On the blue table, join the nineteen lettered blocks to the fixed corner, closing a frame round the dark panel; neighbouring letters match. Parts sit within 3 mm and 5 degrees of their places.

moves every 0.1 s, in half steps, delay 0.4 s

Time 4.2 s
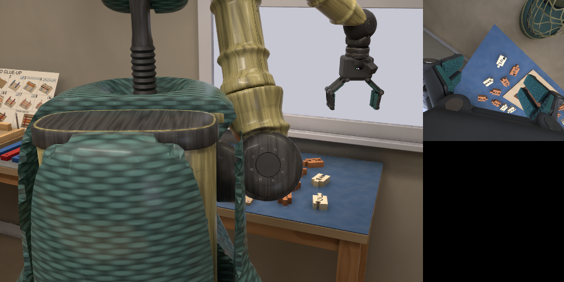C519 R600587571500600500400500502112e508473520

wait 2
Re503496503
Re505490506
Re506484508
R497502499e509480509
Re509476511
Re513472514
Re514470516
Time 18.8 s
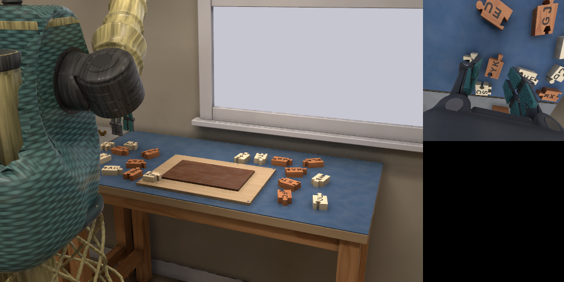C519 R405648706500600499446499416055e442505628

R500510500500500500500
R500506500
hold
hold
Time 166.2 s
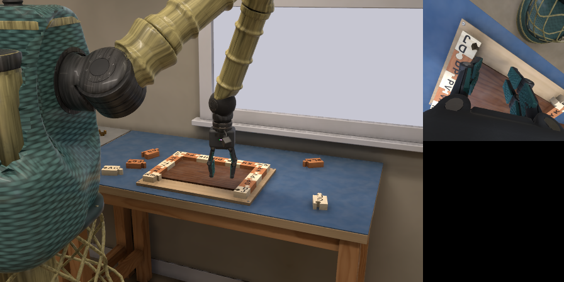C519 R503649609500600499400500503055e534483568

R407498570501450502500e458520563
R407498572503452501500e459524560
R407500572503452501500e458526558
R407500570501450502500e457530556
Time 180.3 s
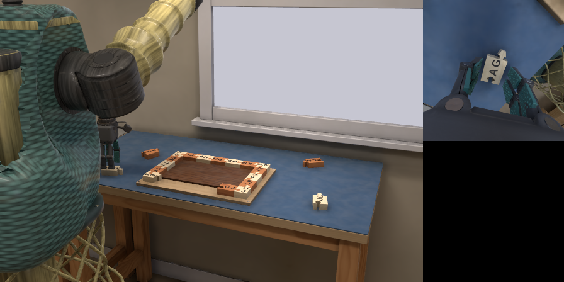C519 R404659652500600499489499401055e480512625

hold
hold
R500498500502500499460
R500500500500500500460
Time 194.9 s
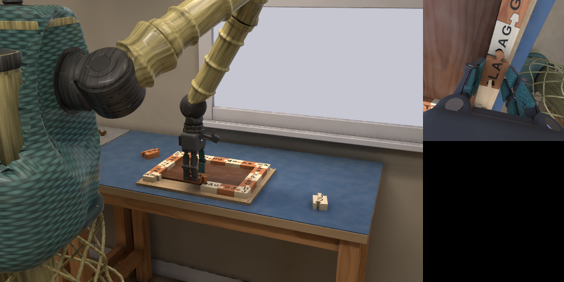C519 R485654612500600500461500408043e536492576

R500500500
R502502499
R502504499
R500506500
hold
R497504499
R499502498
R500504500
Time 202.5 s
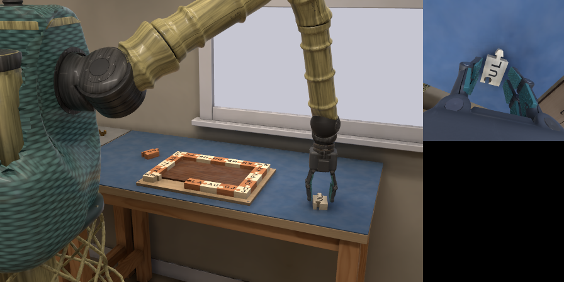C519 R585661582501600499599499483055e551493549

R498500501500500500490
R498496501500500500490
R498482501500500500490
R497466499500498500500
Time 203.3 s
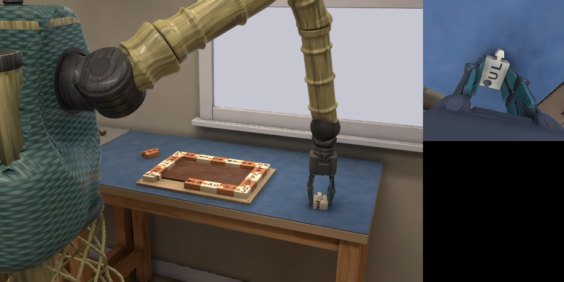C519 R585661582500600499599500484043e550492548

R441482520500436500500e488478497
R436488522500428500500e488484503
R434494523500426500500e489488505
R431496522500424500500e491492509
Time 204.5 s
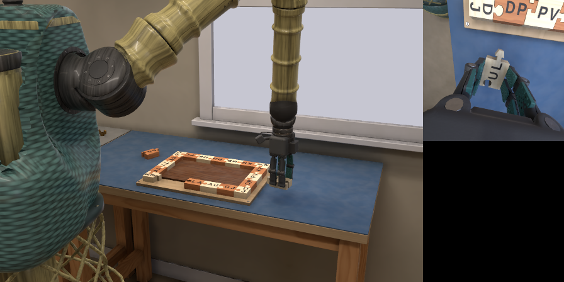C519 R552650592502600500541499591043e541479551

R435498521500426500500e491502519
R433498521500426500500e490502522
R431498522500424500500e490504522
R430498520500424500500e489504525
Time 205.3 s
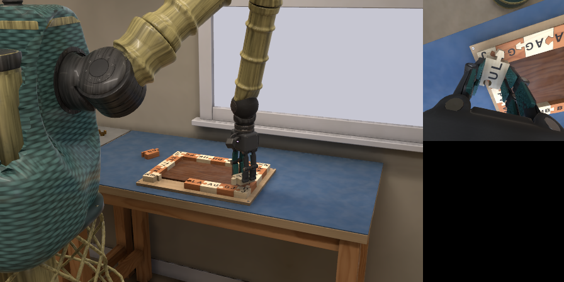C519 R522650601501600501434500575043e534479563

R433498521500424500500
R432500520500426500500
R431498522499426503500e473504538
R433498521499426503500e474504536
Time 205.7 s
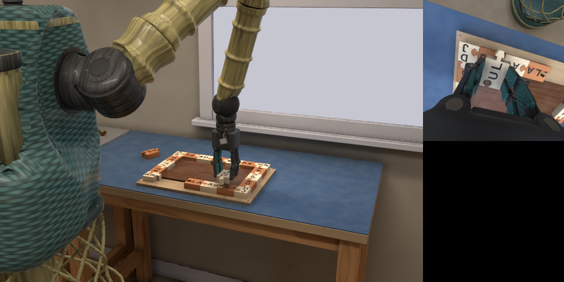C519 R508650606501600501404501527043e530479571

R435500521500426500500e467504539
R435500521500426500500e462504541
R435500521500428500500e461502540
R438502519500432500500e463504539
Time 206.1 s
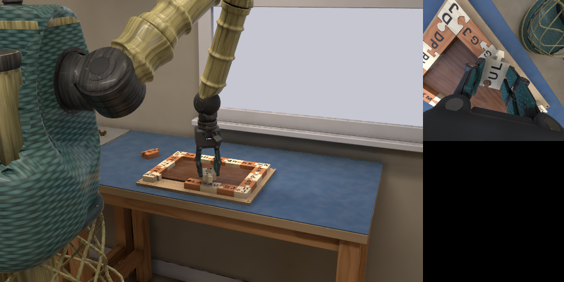C519 R493650611500600500404500471043e522480580

R449508514500444500500
R462510513501456502500
R475512509501470502500
R485512505500484500500
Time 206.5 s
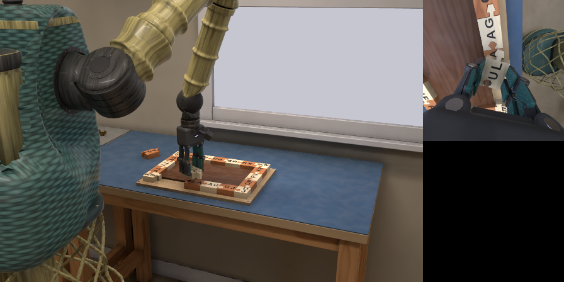C519 R479650615501600500434500425043e513481589

R492510501500494500500
R498506501
hold
R500500500500500500500
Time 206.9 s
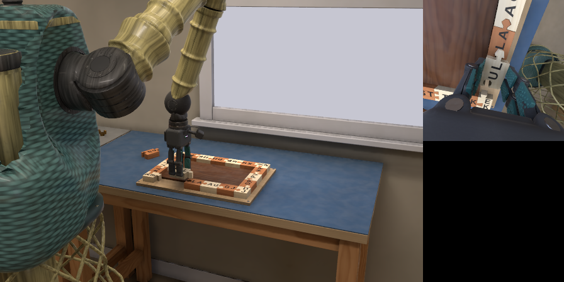C519 R471653617500600499459500409043e508483595

hold
hold
hold
hold
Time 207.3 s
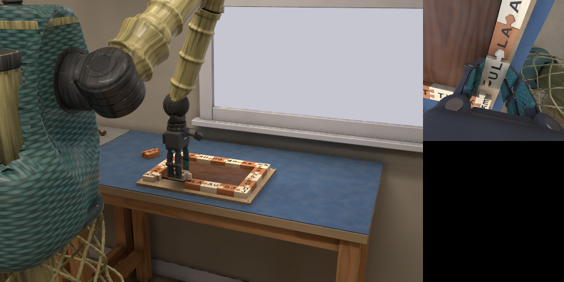C519 R471654618500600500461500408043e508484596

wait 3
R500502500
R497504499
R498506501500502500500
R498506501
R500506500
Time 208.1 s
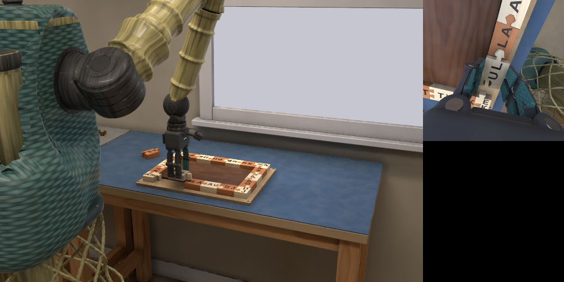C519 R471654618500600499461500408043e508484596

R499504498
R499502498
R500502500
R500506500
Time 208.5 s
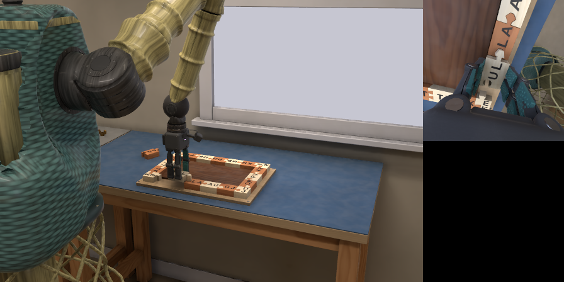C519 R470655618500600499460500408043e508485597

R500510500
R500510500
R500510500
R500510500
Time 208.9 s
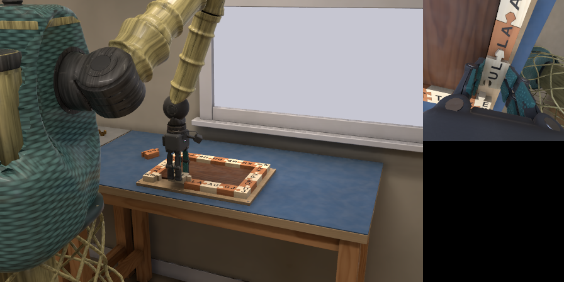C519 R471656618500600499460500408043e508486598

R498512501
R498510501
R500506500
hold
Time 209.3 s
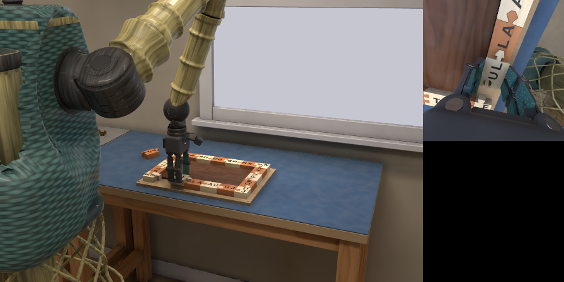C519 R471659618500600499460500408043e509488599

hold
hold
hold
hold
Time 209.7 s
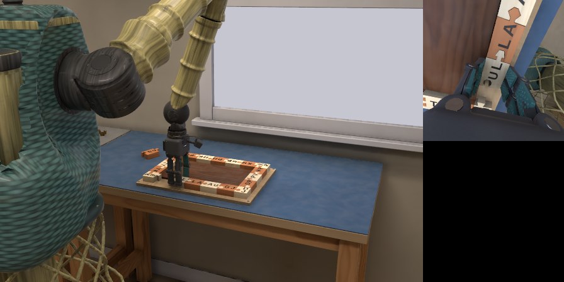C519 R471660618500600500460500408043e509490600

R499500498500500500512
hold
hold
hold
R498492501
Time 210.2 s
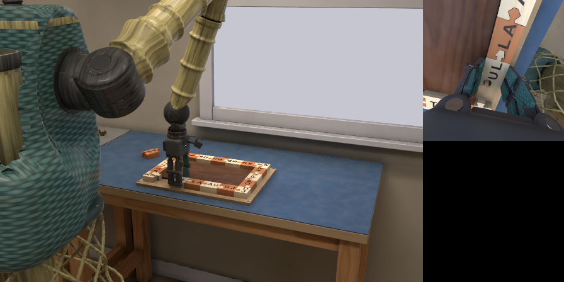C519 R471660618500600500460500408045e509490600

R498478501
R496466506500498500500e492468482
R491462515500492500500e488466483
R484466533500484500500e485476491
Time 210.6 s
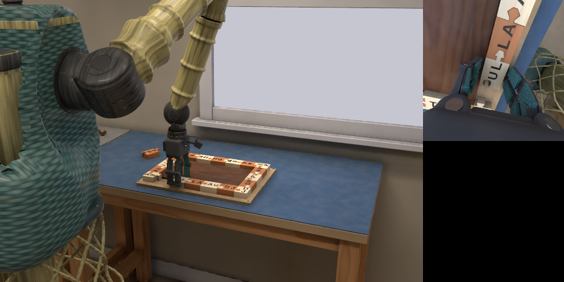C519 R471660618500600500460500408055e509489600

R474474560500474500500e494494501
R464484582500466500500e507520510
R458490596500458500500e513536518
R453496605500454500500e512550527
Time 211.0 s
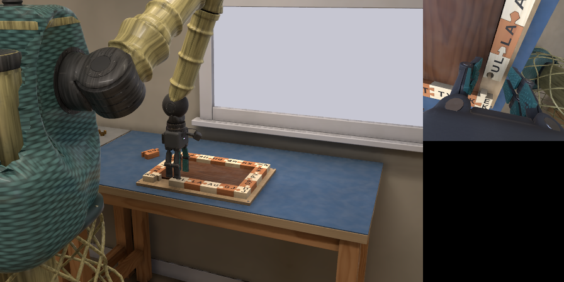C519 R469652621500600500466500406055e506483597

R452498609502452499500
R452500607503452501500
R452500607501452502500
R452500607500452500500e489560540
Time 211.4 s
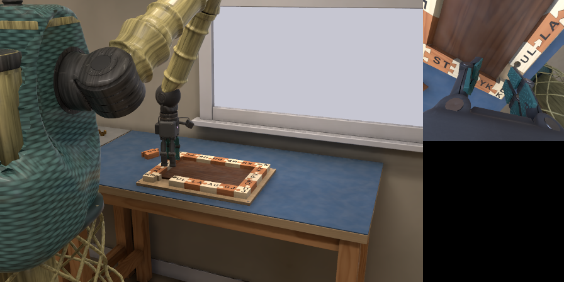C519 R460650641501600499495499400055e508490600

R452500609502452499500e483558540
R454502606503454501500e479558540
R454506602503456501500e474558540
R461514588503460501500e470558540
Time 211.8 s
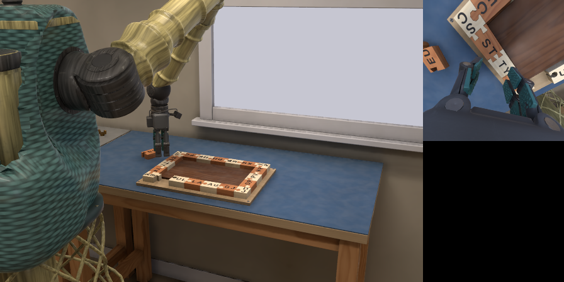C519 R449650664500600498531498405055e507502609

R467522574502466499500e470556535
R476528555502476499500
R485532535504486500500
R493528519504492500500
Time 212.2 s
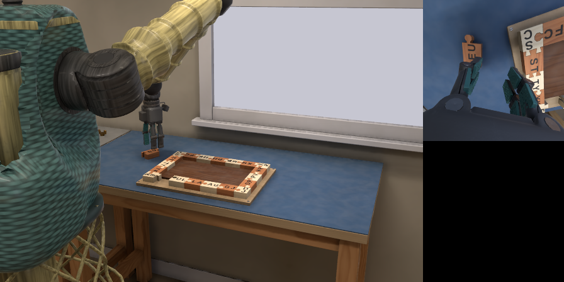C519 R439651686500600498560499420055e501515618

R499518507502496499500
hold
R499502498
hold
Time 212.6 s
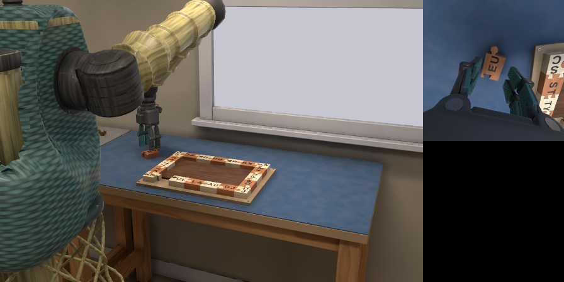C519 R435657694500600499570499429055e497524623

hold
hold
hold
hold
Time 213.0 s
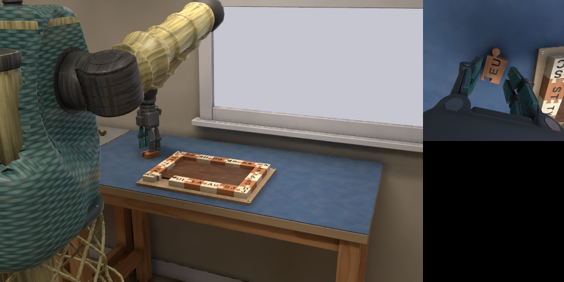C519 R435658694500600499570499429055e496525623

R500500500
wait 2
R500508500
R500516500
R500524500
R500524500
R500516500
R500508500500500500460
R500502500500500500460
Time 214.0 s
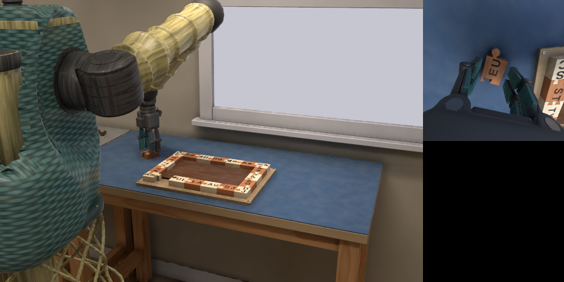C519 R435661694500600499570499429055e496527624

R499500498500500500460
R499500498500500500460
R500498500500500500490
R500484500500500500490
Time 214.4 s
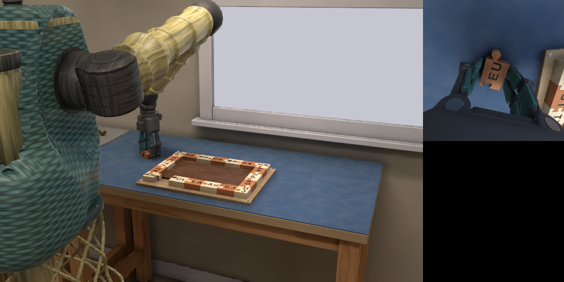C519 R435664695500600499570499429052e495528624

R501466497500502500490e511482491
R503452488500506500500
R507448473501512502500
R515456445501524502500
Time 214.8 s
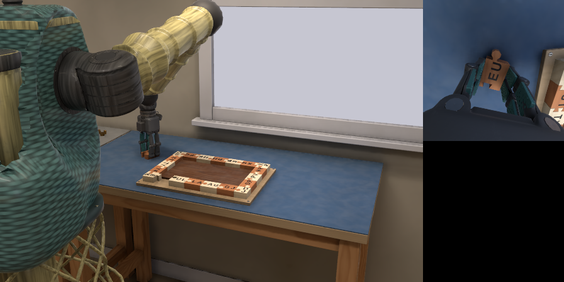C519 R435664695500600499570499429043e496527624

R522468422499538503500
R528480402499548503500e532436459
R533490389499552503500e530436456
R533496384497554503500e521434458
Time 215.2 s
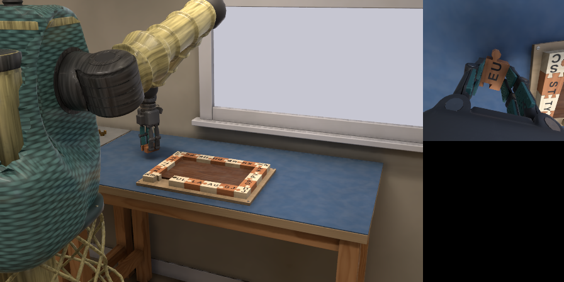C519 R437654690500600500565500424043e500517619

R534498381497556503500e511434460
R533498382497556503500e501436462
R533500382497556503500e492438467
R532502387497554503500e480440474
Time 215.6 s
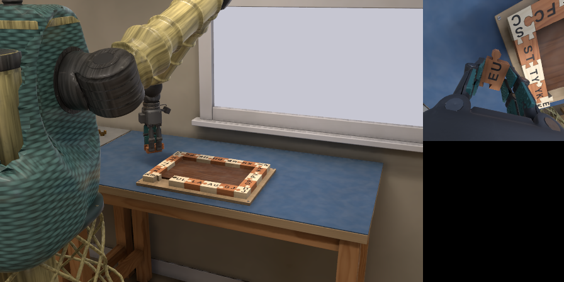C519 R444650668498600501534502406043e505502610

R531504394497550503500e468444482
R524506412496540502500e459458492
R519508430496532502500e455470503
R513512455498522501500e462484508
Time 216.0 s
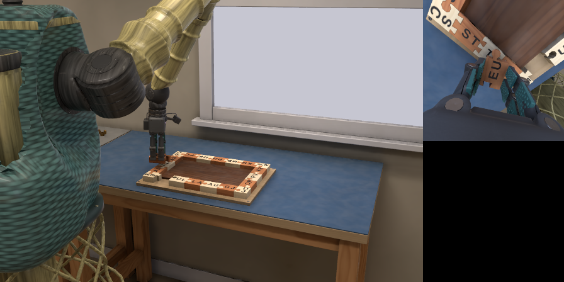C519 R451650643496600502492502400043e503488603

R508512474498512501500e472496510
R504510489e484502509
Re494502505
R500502500499500498500
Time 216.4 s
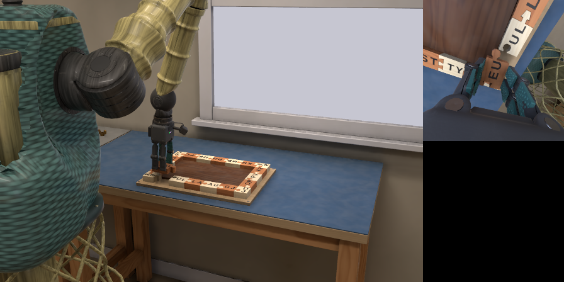C519 R457652625494600502464500407043e494480603

hold
hold
hold
hold
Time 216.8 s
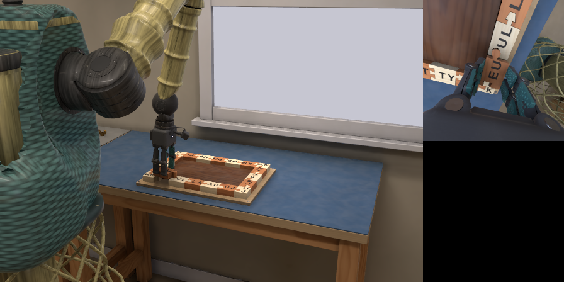C519 R458653623494600502461499408043e491480604

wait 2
R498500501499500498500
R498500501498500495500
R498500501495500494500
R498504501
R500506500
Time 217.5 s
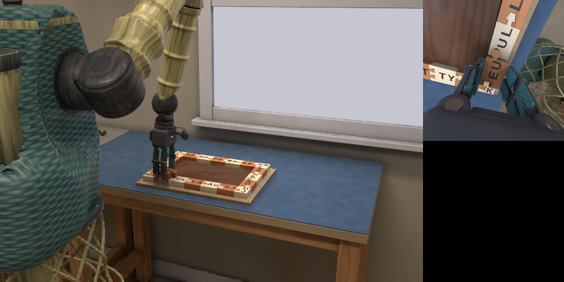C519 R458654623495600501461499408043e491481604

R499506498
hold
R500502500
hold
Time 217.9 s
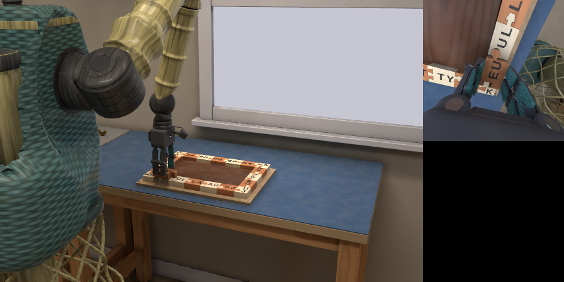C519 R457654623498600499461498408043e490481605

hold
hold
R498502501
hold
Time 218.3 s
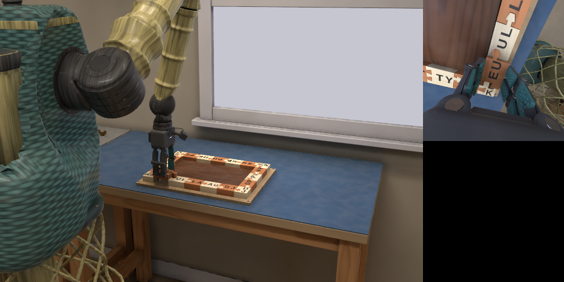C519 R457655623498600499461498408043e489482606

R499502498
R499504498
hold
R500504500
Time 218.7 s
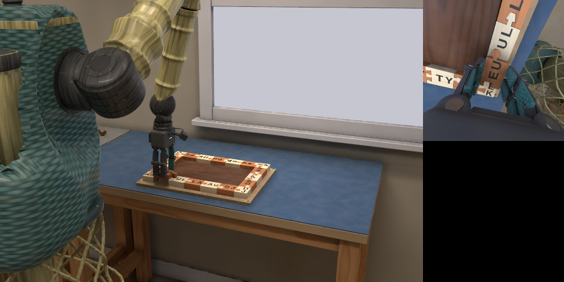C519 R457655623498600499461498408043e489482606

R498504501498500496500
R497502499498500495500
R497502499498500495500
R498502501498500495500
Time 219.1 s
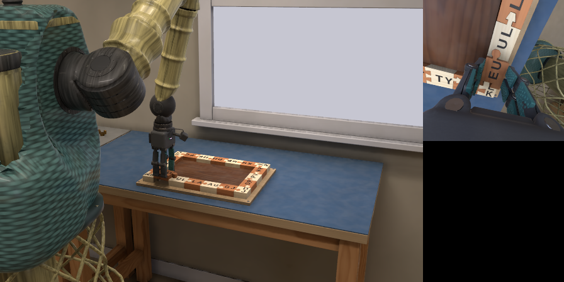C519 R457656623498600499461499408043e488482607

R498504501498500495500
R498506501
R500508500
R500510500
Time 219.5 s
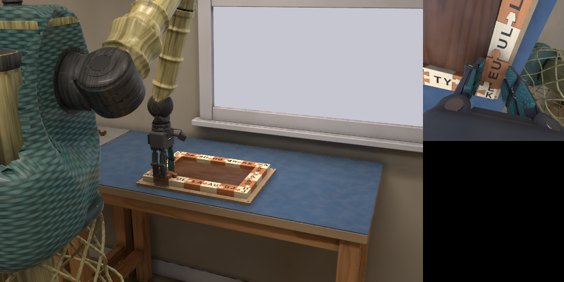C519 R457656624502600498461499408043e485483608

R500512500
R500512500
R500510500
hold
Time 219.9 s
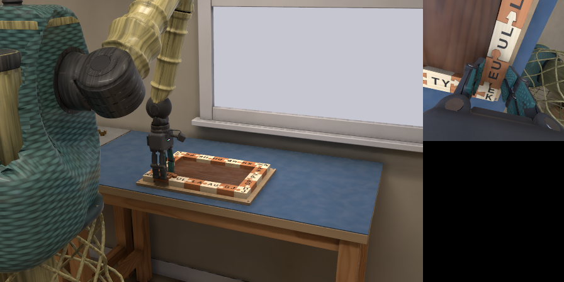C519 R457658624503600497461499408043e483484610

R500504500
hold
hold
R500500500
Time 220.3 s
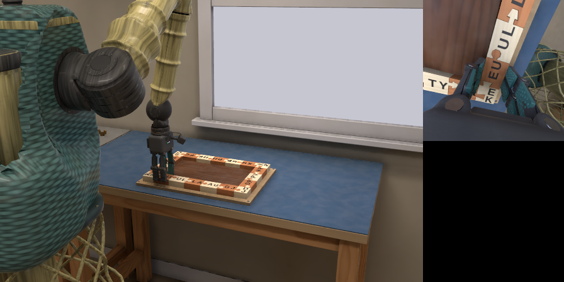C519 R457660624503600497461499408043e481485612

hold
hold
hold
R500500500500500500512
hold
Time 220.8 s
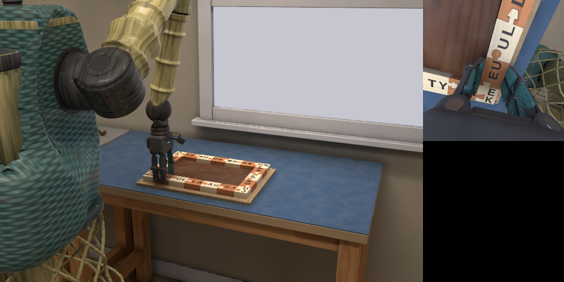C519 R457660624504600497461499408043e481485612

hold
hold
R500498500
R498488501
R497476499
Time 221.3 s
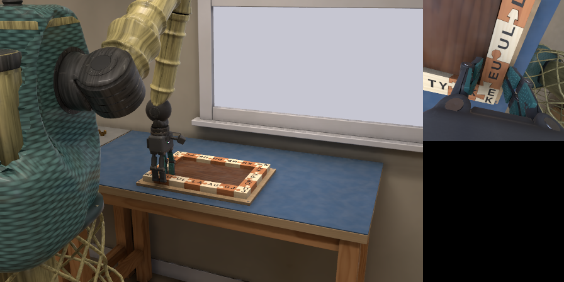C519 R457660624504600497461499408055e481485612

R495452494
R492428486
R485408476e542434427
R477402464e538430419
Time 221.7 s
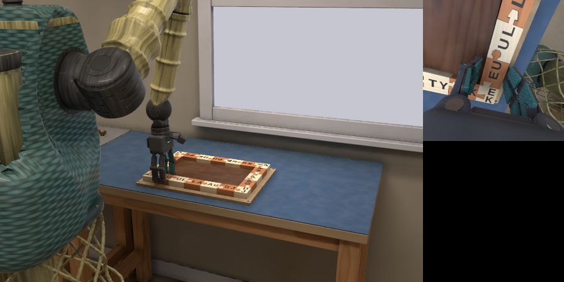C519 R457658624504600497461499408055e482483610

R471408454e522432422
R466420449e510440430
R469442455
R478466466
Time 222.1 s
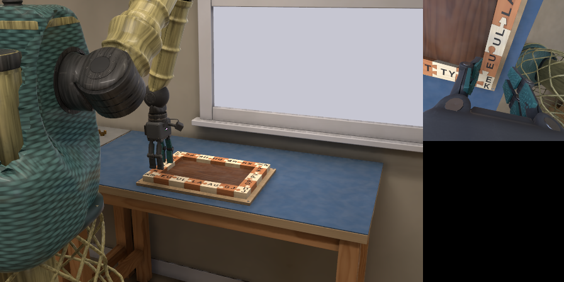C519 R455642620504600498461499408055e488469595

R490486483
R496496495
hold
hold
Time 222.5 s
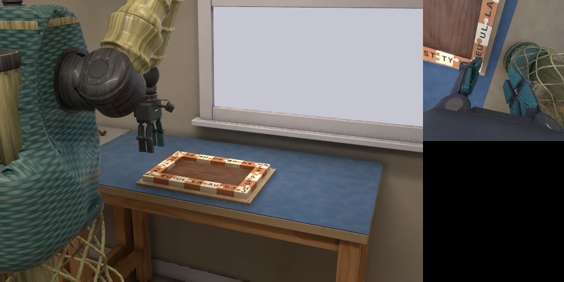C519 R448626610504600498461500408055e488458584

R500500500
hold
hold
hold
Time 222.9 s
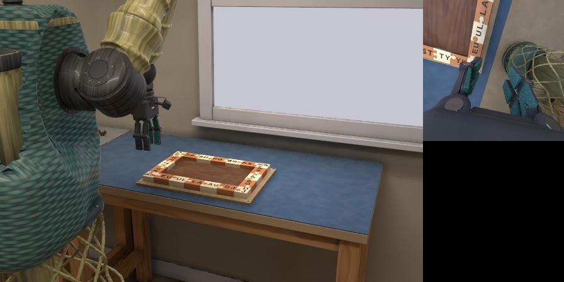C519 R448625609504600497461499408055e488458583

hold
hold
hold
hold
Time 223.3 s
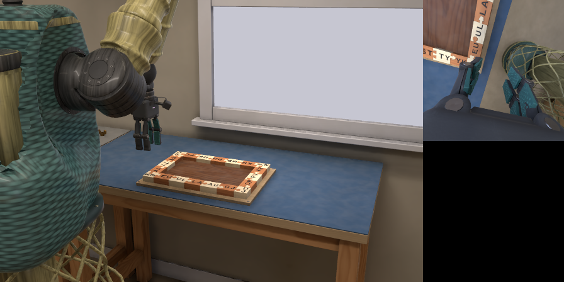C519 R448625609504600497461499408055e488458583

hold
hold
hold
hold
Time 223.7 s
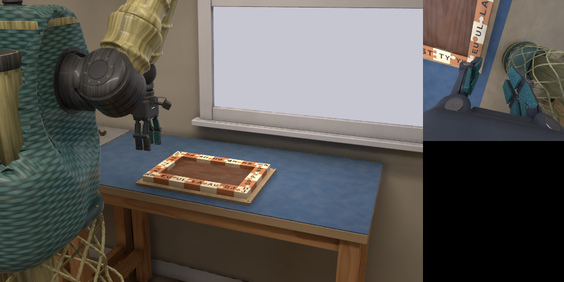C519 R448625609504600497461499408055e488458583

hold
hold
hold
hold
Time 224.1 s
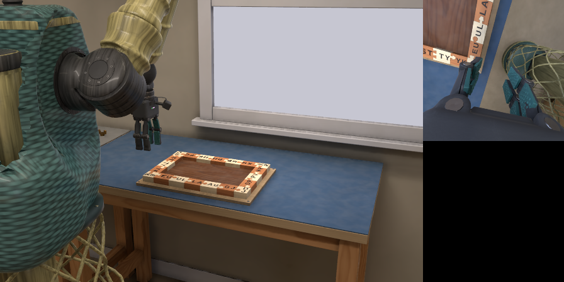C519 R448625609504600497461499408055e488458583

done
